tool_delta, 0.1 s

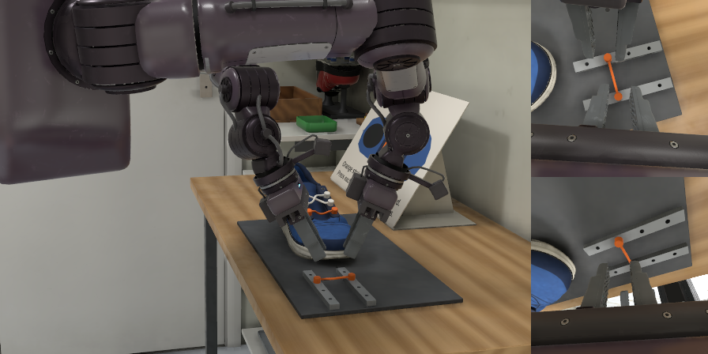R 146 398 1091, -36 93 4, -9 1 -100, 24. L 89 398 1076, 50 87 -4, -9 1 -100, 24. Base. Camera 474, 0 25 97, 100 -1 0

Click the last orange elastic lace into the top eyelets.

R505501515500501501500 L492501514500500500500 B500500500
